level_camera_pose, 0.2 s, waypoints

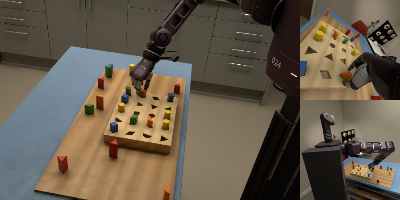R 21 609 914, -2 100 -1, -61 -1 -80, 17, tips 13 19 104, 13 58 106, 5 38 54, -9 35 49, -18 34 44. Base. Camera 675, 5 58 82, 100 -8 0
R505652479498600499439499420017t500500500i500500500m500500500r500500500l500500500 B500500500

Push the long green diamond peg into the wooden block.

R505652479498600499439499420021t500498500i500506500m500498506r501498503l500500503
